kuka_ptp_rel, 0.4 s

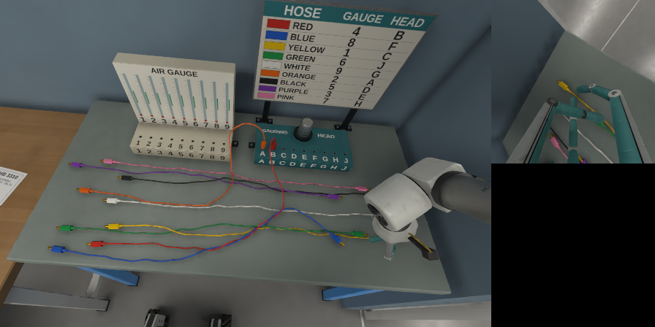R joints -30 133 -10 100 -91 49 116, 443 -613 54, 5 -51 -86, -8 86 -51, 43, tips 0 53 154, 13 7 200, -13 8 200. Torso joints 334. Base. Camera 236 -191 692, 54 -1 -84, 7 -100 6

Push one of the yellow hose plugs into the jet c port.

PTP_REL {A1 -1.16, A2 -0.62, A3 0.45, A4 -1.66, A5 0.16, A6 -0.32, A7 -1.04}
GRIP(43.7)
